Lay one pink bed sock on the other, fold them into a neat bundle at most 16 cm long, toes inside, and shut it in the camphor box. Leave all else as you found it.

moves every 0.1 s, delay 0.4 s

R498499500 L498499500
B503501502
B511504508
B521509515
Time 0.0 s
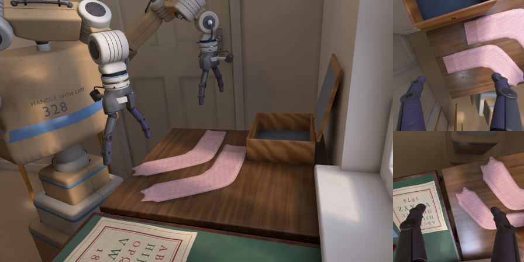C523 R452575410500600500552500586126t500426646i500574647e397496400 L508571492500600500448500414126t500575646i500426647e473496535

B529512520
B532514522
B531513522
B526511518
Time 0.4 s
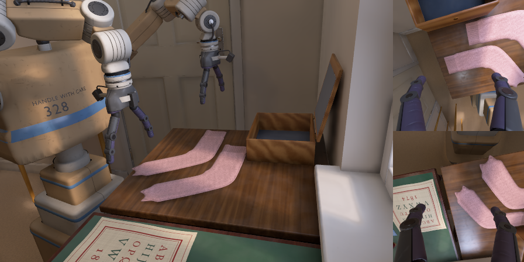C523 R455574411500600500550500586126t500426646i500574647e399496400 L510571494500600500450500414126t500575646i500426647e474496535

B516506511
hold
hold
hold
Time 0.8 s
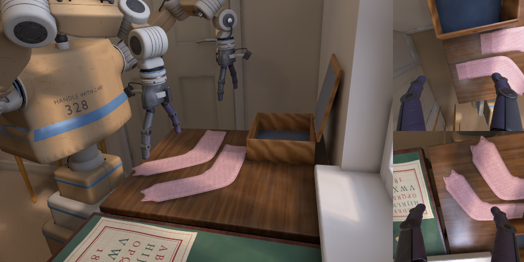C523 R475575415500600500545500589126t500426646i500574647e418496401 L524572501500600500455500411126t500575646i500426647e485496540

hold
hold
hold
hold
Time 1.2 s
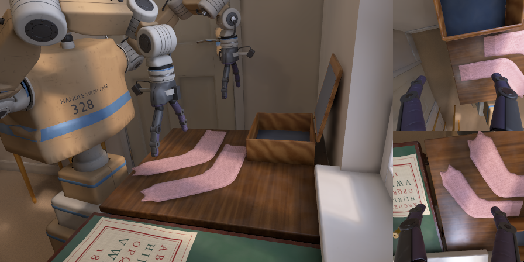C523 R477574415500600500544500590126t500426646i500574647e423496400 L526571502500600500456500410126t500575646i500426647e488496542

R496501499500505500500t500503500i500497500 L498502493t500497500i500504500
R495505499500510500500t500512500i500488500 L498507486500499500500t500488500i500512500e500502486
R494508498500515500500 L497511480500498500500t500488500i500512500
R492509499500517500500t500510500i500489500e499503492 L497513476500497499500t500490500i500511500
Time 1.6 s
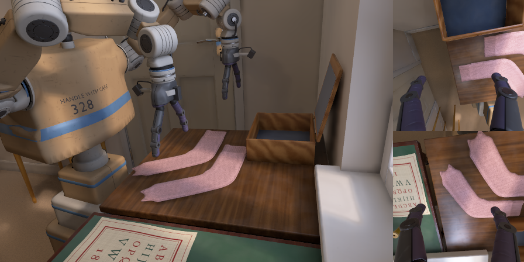C523 R478575415500600500544500590126t500426646i500574647e424496401 L526571502500600500456500410126t500575646i500426647e488496542

R491509499500518499500t500507499i500490499e499502492 L497515473t500493500i500511500
R492509499500518499500t500506500i500489500 L497515473500498500500t500494500i500511500
R492509499500519500500t500506500i500489500 L496516472500497500500t500495500i500511500
R492510498500519500500t500506500i500488500 L497516473t500494500i500511500
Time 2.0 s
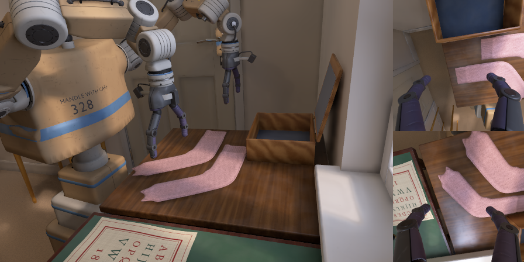C523 R477577415500600500554500584112t500435646i500564647e424498398 L526574498500600500457500410112t500565646i500436647e488496538

R492509499500519500500t500507500i500489500e501506492 L497516473499497499500t500493500i500511500
R492509499501518500500t500507500i500488500e499503494 L497516474t500492500i500511500
R493509499500518500500t500508500i500488500e500504495 L497516478500498500500t500492500i500512500
R493509499500518500500t500508500i500490500e502507494 L497516480500498500500t500492500i500512500
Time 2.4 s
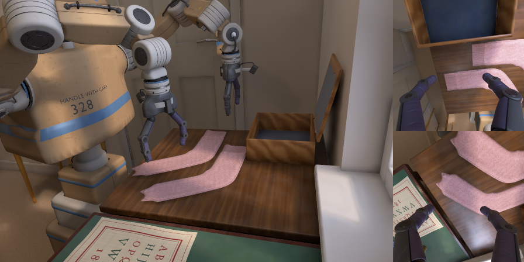C523 R473582415500600500577500564089t500444646i500550647e423499394 L525582485500600501461500408089t500556646i500450647e489501528

R494508499500518500500t500508500i500495500 L498516482t500492500i500512500
R493510500500517500500t500508500i500497500 L498517484t500492500i500505500
R492518500500512500500t500507500i500499500 L498518487t500489500i500505500
R490525499500507500500t500508499i500485497 L498518489t500488500
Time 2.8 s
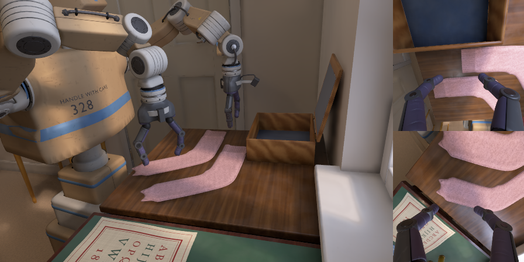C523 R471586414500600500591500542066t500453646i500537647e423501391 L524589475500600501464500407067t500546646i500463647e489507518

R491530499t500504500i500499500 L498517490t500497499i500507498
R492528500t500508499i500489498 L498513492t500487496i500521493
R495518500t500501500i500506501 L498507496t500494499i500507499
Lt500487497i500513496
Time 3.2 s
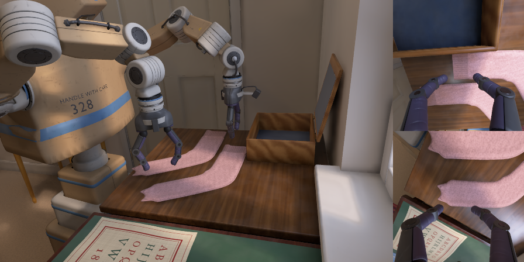C523 R468592414500600500597500522053t500463646i500533647e424504388 L523597468500600500465500406047t500535647i500471647e488513511

Lt500503502i500488504
Li500489503
L498499501
R499499500
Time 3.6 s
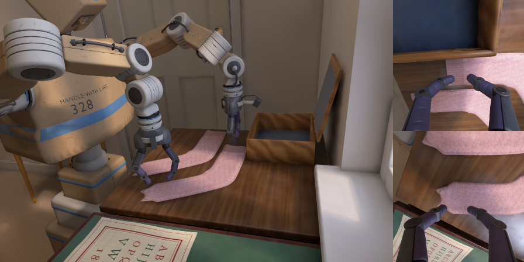C523 R466602414500600500598500521041t500469646i500526646e425511385 L523602465500600500465500406023t500524644i500484644e488518508

hold
hold
Li500499500
hold
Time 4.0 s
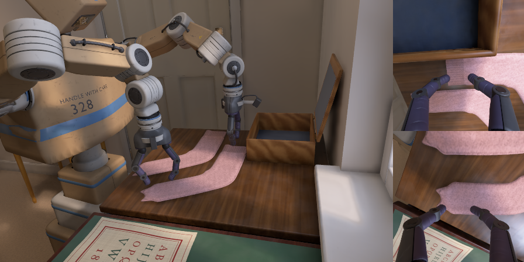C523 R466602414500600500598500521047t500467646i500531647e425511384 L523602465500600500465500406035t500527646i500475647e488518508

R498498501 L498498503
hold
L498498502
R499498501
hold
L498499501
R500504501 L498504501
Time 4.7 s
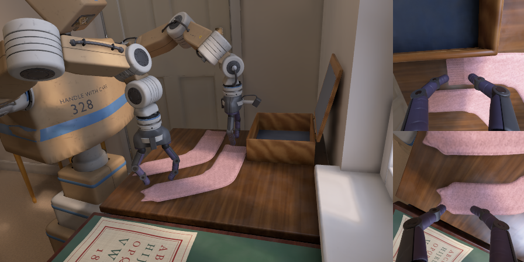C523 R466602414500600500598500521047t500467646i500531647e425511384 L523602466500600500465500406038t500527646i500473647e488517508

R501511501 L498511502
R501515501 L498515502
R501514501 L499515501
R500511501 L498513501
R500508501500500499500 L498509501
R499505501 L498505501
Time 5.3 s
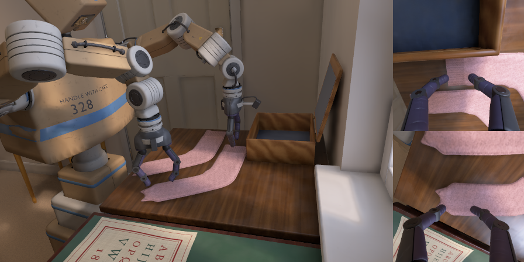C523 R466603414500600500598500521047t500467646i500531647e426513385 L523603465500600500465500406038t500527646i500473647e488519508

R499503500 L498503501
R499502500 L498503501
R499502500
R499502501 L498502501
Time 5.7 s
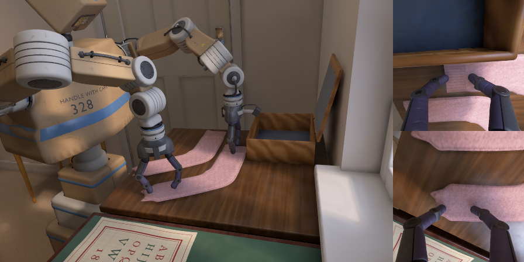C523 R467609414500600500598500521047t500467646i500531647e428516385 L523610466500600500465500406038t500527646i500473647e489522508

Ri500501500
hold
Rt500501501
Ri500502501
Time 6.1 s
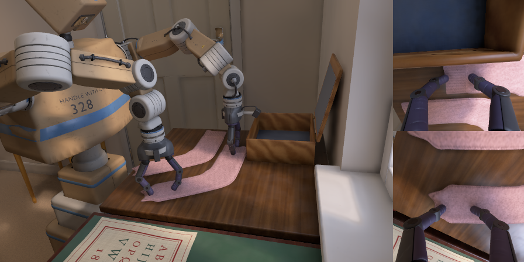C523 R467611414501600500598499521047t500467646i500531646e428517384 L523611466500600500465500406038t500527646i500473646e490523508

hold
Rt500504500i500498501 Lt500497500i500503500
R500502501t500505500i500496501 L498501500t500495500i500505500
R501501501t500505500 L498501499
R502501501t500505500i500495500 L498501498499500500500t500495500i500504500
R502501501t500505500i500495500 L497501498t500495500i500504500
R502501501t500505500i500495500 L497501498t500495500
R502501501t500505500i500495500 L497501497t500495500i500503501
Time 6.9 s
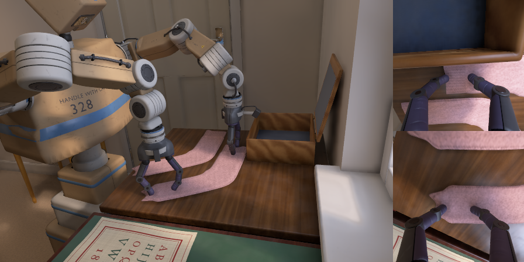C523 R467611414500600500598500521044t500469646i500530646e428517385 L523611466500600500465500406035t500526646i500474646e489523508

R502501501t500505500i500496500 L498501497t500496500i500503501
R502501501t500505500i500496500 L498501498t500496500i500503501
R502501501t500505500i500496500 L497501498t500496500i500504500
R502501501t500505500i500496500 L497501498t500496500i500504500
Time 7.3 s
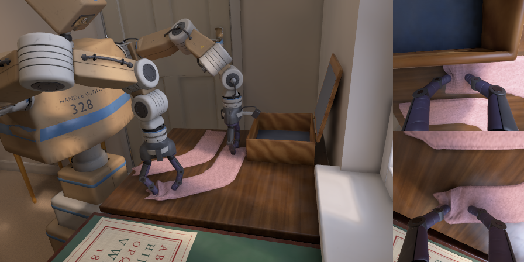C523 R468611415500600500598500521035t500474646i500526646e429517386 L522611465500600499465499406025t500520646i500478646e489523508

R502501501t500504500i500496500 L497501497t500496500i500504500
R502501501t500504500 L497501497t500496501i500503501
R502501502t500504501i500502501 L498501498t500496501i500503501
R502501502t500504501 L498501499t500496501i500503501
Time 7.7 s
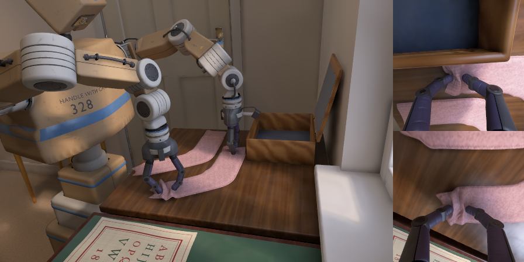C523 R470611415500600500598500521023t500481646i500521646e429518387 L522611463500600499465500406015t500515646i500483646e489523506

R503501501501499500500t500504501i500503501 Lt500495500i500504500
R503502501t500505500 L498502500t500495500i500505500
R502501501500500500500t500505500 Lt500495500i500505500
R501501501t500505500 Lt500496498i500507498
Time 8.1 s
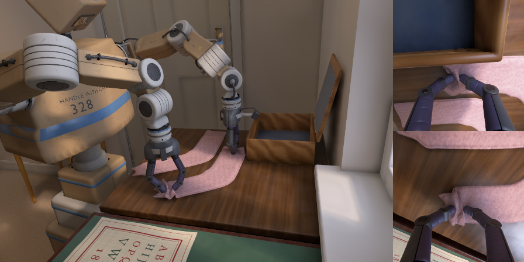C523 R471611415500600500598500521014t500486646i500517646e430518388 L521611462500600499465499406006t500509646i500487646e488524505

R501501501t500504500 Lt500483490i500526487
Rt500504500 Lt500472481i500541472
Rt500504500 Lt500467477i500546466
Rt500508496i500486495
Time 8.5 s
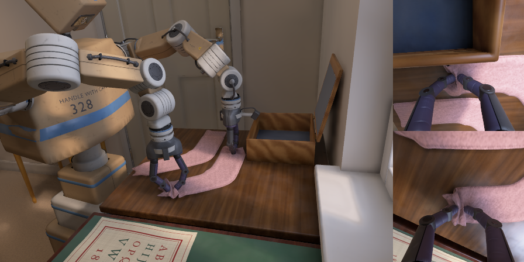C523 R472611415500600500598500522009t500492646i500518646e430518389 L521610461500600499465499406001t500505647i500487647e487524505

Rt500519488i500468485
Rt500528479i500455471
hold
R498499501 L498500502
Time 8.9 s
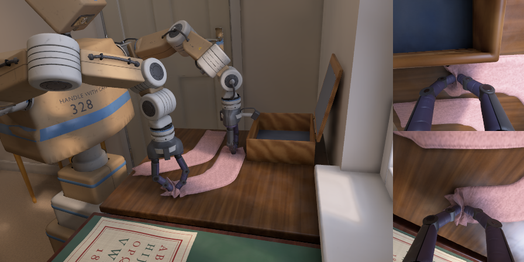C523 R473611416500600500598500521004t500498646i500518646e431518389 L521611461500600499465500406000t500504646i500488647e487524504

R498488502 L498489503
R498473503500499500500 L498473504500499501500
R498460504 L498458504500498500500
R497454504500498500500 L497452505500498500500
R497454505e490468513 L497453508501498500500
R497454507e488465517 L497453511
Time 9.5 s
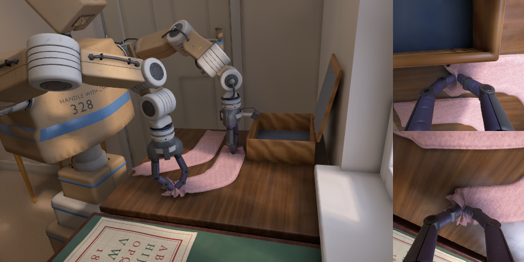C523 R473610416500600500598500521000t500499644i500516645e430518389 L521610461500600500465500406000t500504646i500488647e487523505

R495458515500499501500e491473519 L494459519501499501500
R492464525500498500500e494479521 L491466529500499501500
R490478535e497484524 L489480539e507476543
R489489542e501490526 L487491545e509480551
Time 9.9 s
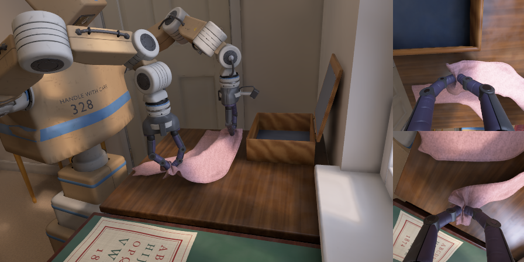C523 R472593417501600501597499523000t500499644i500516645e426507391 L521592463500600500467500405000t500504646i500488647e485512507

R489498541 L487499544
R490500536 L488501537
R493501523 L492500524
R496500509
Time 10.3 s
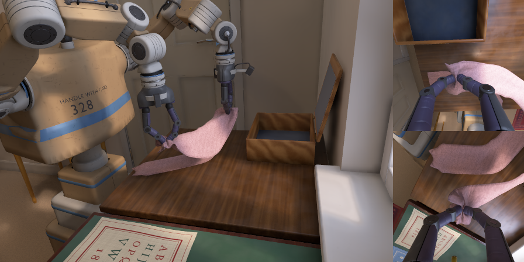C523 R470578426501600500597499525000t500499644i500516645e423496399 L519578473500600500468500405000t500504646i500488647e485501518

hold
hold
L498499500
hold
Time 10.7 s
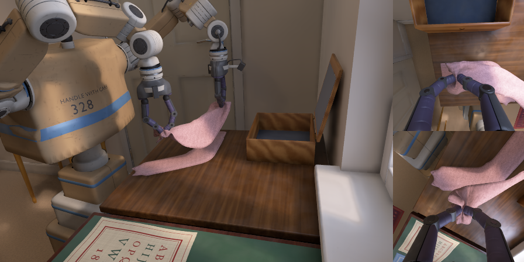C523 R467578441500600500597500525000t500499644i500516645e425495407 L515578489500600499468499405000t500504646i500488647e488497536

hold
hold
hold
hold
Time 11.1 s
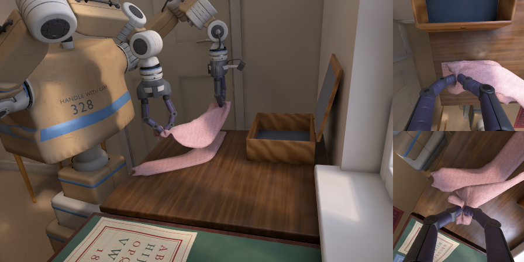C523 R467578441500600500597500525000t500499644i500516645e425495407 L515578489499600500468500405000t500504646i500488647e488497536

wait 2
R497511501500500499500 L497511502498499500500
R495524503501501497500 L495524504496499500500
R493532504501501497500 L494532505495500501500
R493531504501500497500 L494531505496500501500
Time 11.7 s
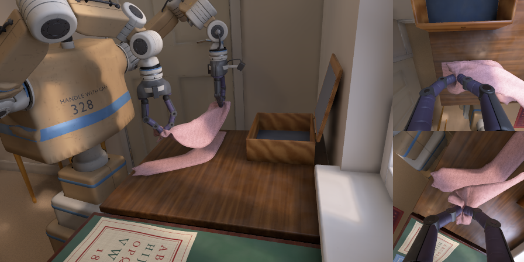C523 R467578441500600500597500525000t500499644i500516645e425496407 L515578489499600500468500405000t500504646i500488647e488497536

R492531505 L493531505
R492530506e510517501 L492530506499500500500
R492527506e509515504 L491526507
R492520506 L491520507
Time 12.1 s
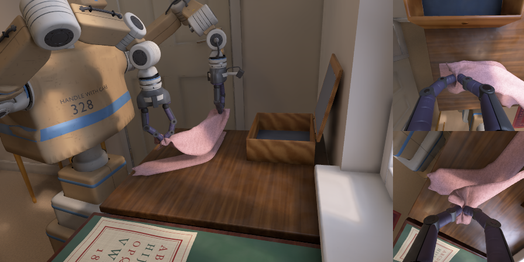C523 R466587442503600501597497524000t500499644i500516645e427500404 L514587490498600496469496405000t500504646i500488647e492502541

R490516507 L491516508
R490514508 L491513508
R490512508 L490511508
R490511507t500527480i500457472 L490510508t500468478i500545467
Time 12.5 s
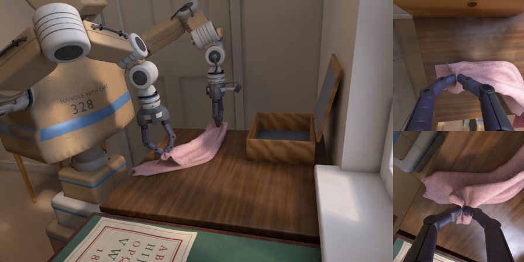C523 R464599445504600501597496525000t500499644i500516645e431507404 L511599493498600494469493405000t500504646i500488647e496509545

R493506505t500518487i500465481 L493506505t500477485i500536477
R496501502t500499497i500484495 L497502503t500495495i500517492
R497499499t500483501i500501501 L499499501t500511500i500497500
R496499498t500484502 L500498502t500510500i500497500
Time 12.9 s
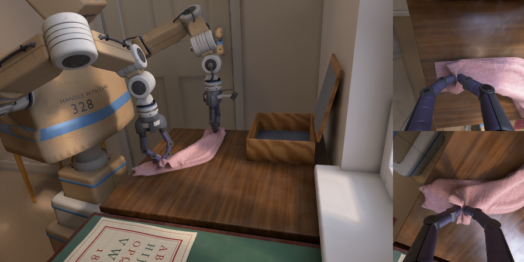C523 R461606448504600501597496525000t500499644i500516645e434511405 L508606496498600494469493405000t500504646i500488647e497512548

R495499498t500480502i500512502 L500498502t500515501i500490501
R495498499t500491501i500508501 L500498503t500508501i500493501
R495498498t500493500i500508501 L499498503t500506500i500493500
R494499498t500496500i500506500 L499498503t500504500i500494500
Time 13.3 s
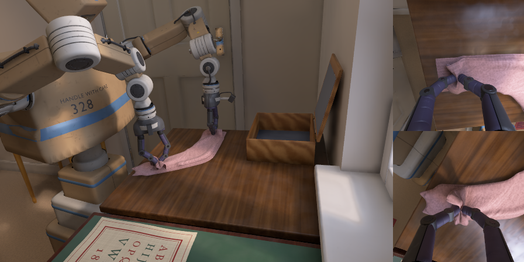C523 R459608450504600501597495525002t500493644i500512645e434512406 L507608498498600494469493405001t500508645i500490646e497513550

R494499498t500496500i500506500 L500499503
R494499499t500496500i500506500 L500499504t500504500i500495500
R494499499t500497500 L500499504
R494499498t500495500i500505500 L500498503t500504500i500496500
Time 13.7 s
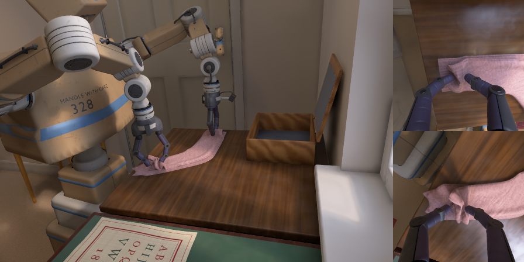C523 R457608449504600501597495525029t500476646i500522647e434512405 L507608499498600494469493405022t500520646i500482647e497513551

R495499498 L500498503
R495499498
L499499501
R498498500
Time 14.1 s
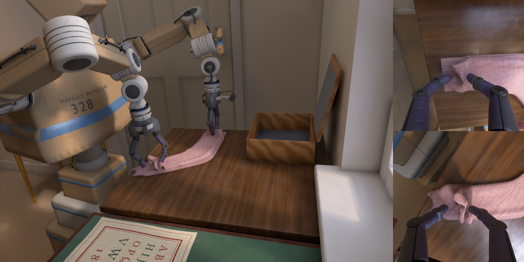C523 R455608449504600501597495525040t500471646i500528647e434512404 L508608501498600494469493405032t500525646i500476647e497514553

hold
hold
hold
hold
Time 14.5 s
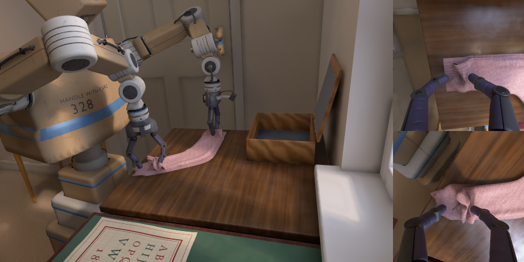C523 R454608448504600501597495525047t500468646i500532647e433512403 L508608502498600494469493405038t500528646i500473647e497513553

hold
R499499499 L499498499
L499498498
R498499499
R498499499
hold
R499500500
R499503500 L499502501
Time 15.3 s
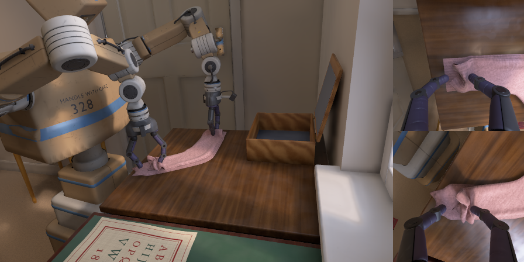C523 R454608448504600501597495525047t500468646i500532647e433512403 L508608501498600494469493405038t500528646i500473647e497513553

R498506499 L499506502
R498505499 L499506502
R499503499 L499503500
R499502500 L498501500
R499502500 L498501499
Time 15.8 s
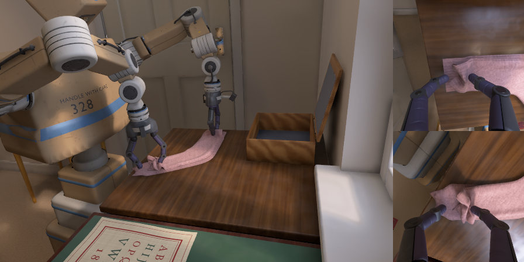C523 R454608448504600501597496525047t500468646i500532647e434512403 L508608501498600494469493405038t500528646i500473647e497514553

hold
Rt500505500i500495500 Lt500495500i500504501
R500502500 L498501498
R501501500t500505500i500495500 L498501497t500495500
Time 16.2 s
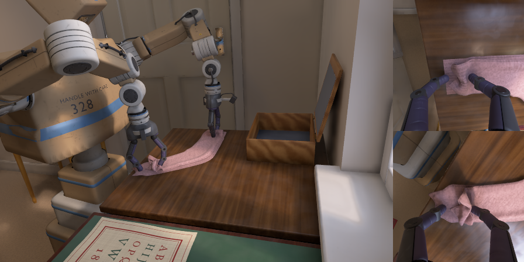C523 R454610448504600501597495525047t500468646i500532647e434514403 L508610502498600494469493405037t500528646i500474646e498515553

R502501500t500505500i500495500 L498501496t500494500i500504501
R502501500t500505500i500495500 L498500496t500494500i500504501
R502501500i500495500 L497500496t500494500i500504501
R502501500t500504500i500495500 L497501496t500494499i500504500
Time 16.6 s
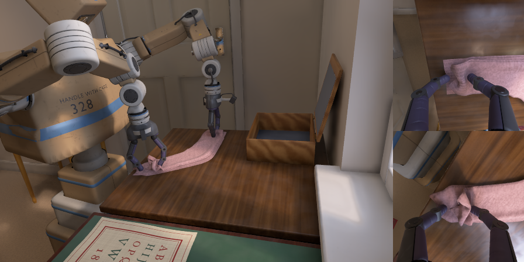C523 R454610448504600501597496525044t500469646i500530647e434514403 L508610502498600494469494405034t500526646i500475646e498515553

R502501500t500504500i500495500 L498500496t500494499i500505500
R502501500t500504500i500495500 L498500497t500494500
R502501500t500504500i500496500 L498501497i500504500
R502501500t500504500i500496500 L497500496t500495500i500504500
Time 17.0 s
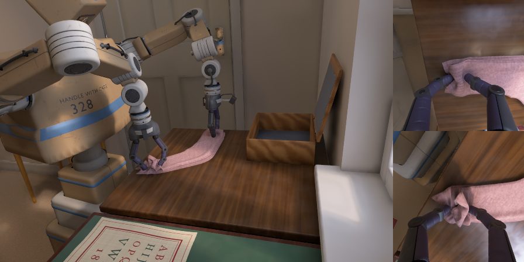C523 R455610449504600501597496525032t500476646i500525646e435514404 L508610500498600494469494405021t500519646i500481646e498515552

R502501500t500504501i500496501 L498501496t500494500
R502501500t500504501i500496501 L498501497t500495500i500504501
R502501501t500504501i500496501 L498500497t500495500i500504501
R502501501t500505500i500496500 L498501497t500500499i500505500
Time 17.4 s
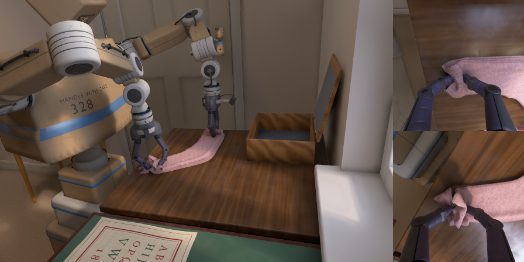C523 R457610449504600501597495525023t500480646i500520646e435514405 L507610499498600494469493405010t500513646i500486646e498515551

R502501500t500505500i500495500 Lt500498499i500502499
R502501500t500505500i500496500 L498501499t500486493i500520490
R502501500t500505500i500496501 Lt500474486i500535478
R502501500t500501500i500496501 Lt500467478i500545466
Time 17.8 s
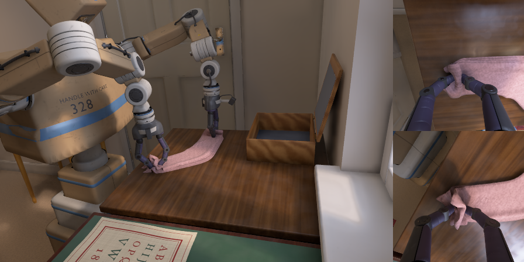C523 R458610449504600501597495525013t500485646i500515646e435514405 L507610498498600494469493405004t500508647i500488647e498515549

Ri500495500
Ri500494500
Rt500503499i500498499 Li500544467
Rt500516493i500481490
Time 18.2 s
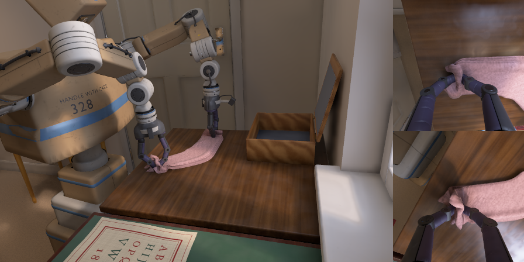C523 R459610450504600501597496525005t500489647i500511646e435515406 L507610497498600494469493405001t500507646i500490646e498515549

R499500499t500528485i500466477 L499498499
R501491500t500535477i500456465 L498489497
R505480501 L497479494
R506474502t500533478 L496473492
R506474502 L496475492
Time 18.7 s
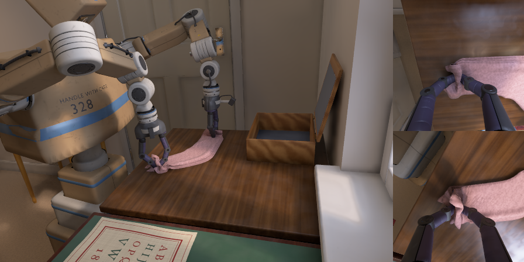C523 R460610450504600501597495525002t500489646i500508646e435515406 L507610497498600494469493405001t500507646i500490646e498515549

R503482501 L497483494
hold
hold
R499499500
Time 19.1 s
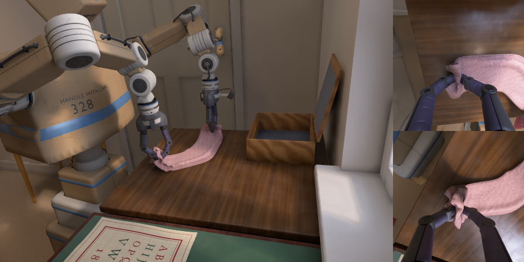C523 R462603450504600501597495525001t500490646i500508646e434511407 L506603495498600493469493405001t500507646i500490646e497512549

R499499500
R500499500500500499500
R504497500501497496500
R508495501503493492500
R513493502504490489500
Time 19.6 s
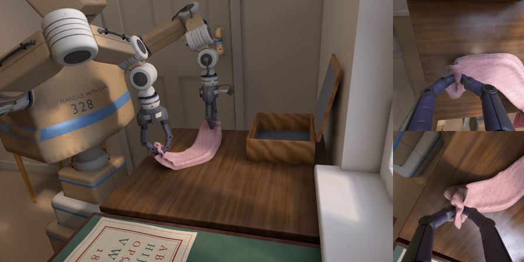C523 R463600451504600501597495525001t500490646i500508646e433509407 L506600494498600494469493405001t500507646i500490646e496509548

R515493503504489488500
R516493504505489487500
R516493505505488486500
R516494507505488486500e497501487
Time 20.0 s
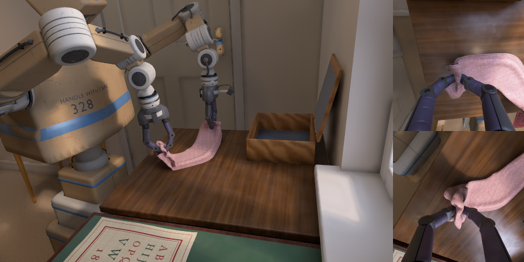C523 R466599451512599504594488531001t500490646i500508646e432508406 L506600494498600494469493405001t500507646i500490646e496510548

R515496510505488487500t500532479e499504491
R516498513505488486500e501508491
R515500515505488487500e503512492
R514501516505489487500e504514493
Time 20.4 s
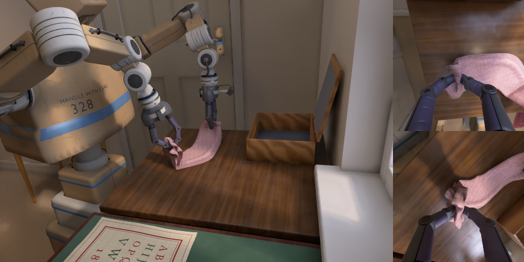C523 R473596453528595513584469544001t500491646i500508646e431508400 L506600494498600494469493405001t500507646i500490646e496510548

R513503515505490488500e504515493
R511506514503493492500
R510508512502496496500
R509510513
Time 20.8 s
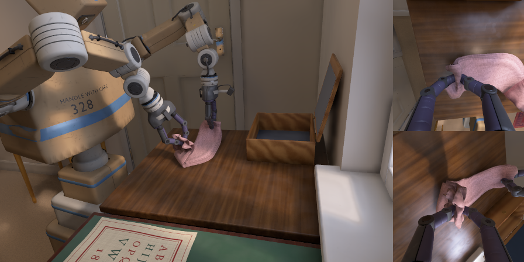C523 R481596459542587524568452555001t500491646i500509646e431510397 L506600494498600494469493405001t500507646i500490646e496510548

R508512512
R507514512500500499500
R507513510t500531480i500456466
R505507507t500520488i500468479
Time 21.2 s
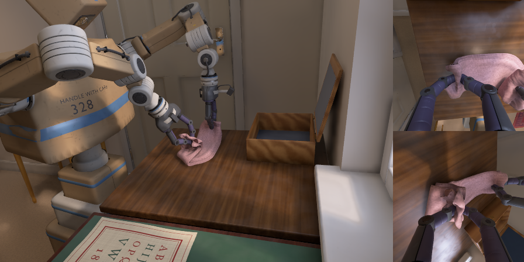C523 R486599464548582531558444558001t500491645i500509647e433515397 L506600494498600494469493405001t500507646i500490646e496510548

R502501504t500497498i500497495
R501498502t500480501i500519500
R501497501t500477501i500524500
R502497502t500479501i500525501
